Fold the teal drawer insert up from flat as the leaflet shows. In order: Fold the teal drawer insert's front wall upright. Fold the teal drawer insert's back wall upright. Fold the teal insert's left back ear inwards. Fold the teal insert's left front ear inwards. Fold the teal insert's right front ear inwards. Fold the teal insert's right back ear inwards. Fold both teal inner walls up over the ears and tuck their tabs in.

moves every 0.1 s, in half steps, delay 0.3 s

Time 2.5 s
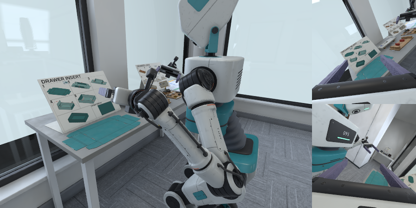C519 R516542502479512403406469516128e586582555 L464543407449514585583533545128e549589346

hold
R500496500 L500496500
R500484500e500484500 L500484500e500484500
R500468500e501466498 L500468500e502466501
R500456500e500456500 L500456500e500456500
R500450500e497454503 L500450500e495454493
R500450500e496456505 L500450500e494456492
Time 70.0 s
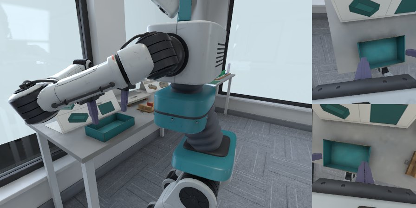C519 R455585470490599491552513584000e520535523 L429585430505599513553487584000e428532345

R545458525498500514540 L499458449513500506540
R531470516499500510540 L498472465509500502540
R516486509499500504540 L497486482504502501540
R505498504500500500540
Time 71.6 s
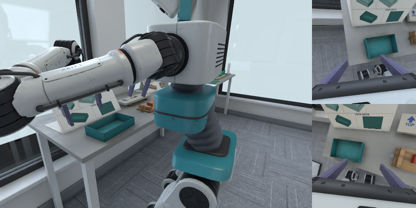C519 R472566480469594488546526585128e546527535 L429566410497594533556474579128e436523315

hold
hold
hold
hold
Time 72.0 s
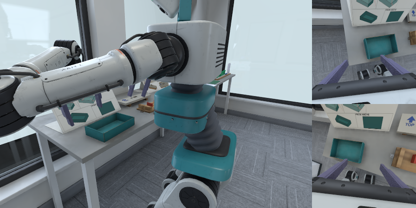C519 R472566480469594488546526585128e546527535 L429566410497594533556474579128e436523315

hold
hold
hold
hold
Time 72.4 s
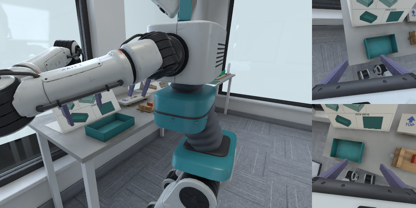C519 R472566480469594488546526585128e546527535 L429566410497594533556474579128e436523315

done
